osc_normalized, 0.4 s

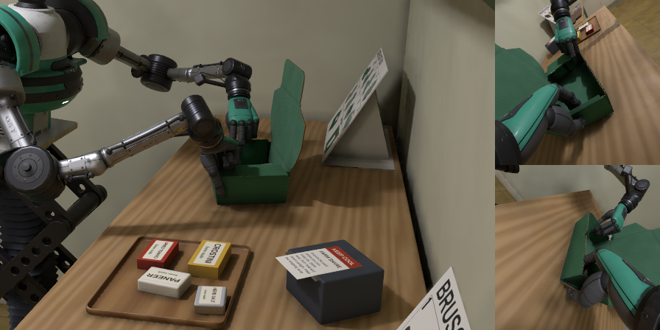R 518 -133 46, 26 7 -96, -10 99 4, 30, tips 16 22 123, 21 63 123, 8 72 124, -10 43 56, -22 42 51. L 502 107 53, -2 -8 -100, -34 94 -7, 8, tips 15 -34 124, 22 -57 124, 6 -58 124, -10 -41 62, -22 -40 56. Base. Camera 769 -1414 533, -14 94 -32, 99 16 2

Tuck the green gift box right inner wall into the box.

[0.000, 0.000, 0.000, -0.002, 0.005, 0.005, 0.69, -0.015, -0.004, 0.000, 0.005, 0.007, -0.003, 0.000, 0.000, 0.000, 0.000, 0.000, 0.000, 0.000, 0.000, 0.000, 0.005, -0.005, -0.032, 0.013, 0.068, 0.002, 1.00, 0.003, -0.025, -0.012, 0.002, 0.007, -0.006, 0.003, 0.007, -0.006, 0.000, -0.005, -0.025, 0.002, -0.007, -0.016, 0.000, 0.000, 0.000]
